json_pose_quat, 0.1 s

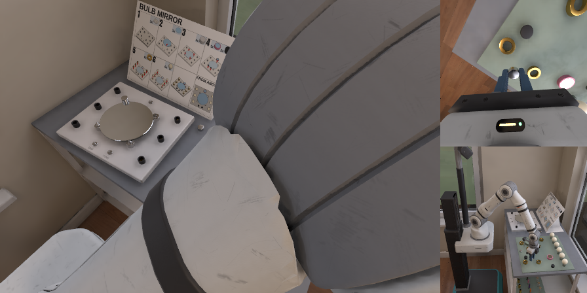R 476 -231 80, 1 -1 -100, 65 76 0, 23. Base. Camera 205 -106 671, 50 26 -82, 56 -82 8
{"arm": {"position": [0.476, -0.231, 0.080], "rotation": [0.006, 0.345, 0.939, -0.002], "gripper": 0.023}, "base": [0.000, 0.000, 0.000]}

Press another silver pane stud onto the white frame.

{"arm": {"position": [0.471, -0.183, 0.096], "rotation": [0.003, 0.344, 0.939, -0.001], "gripper": 0.000}}
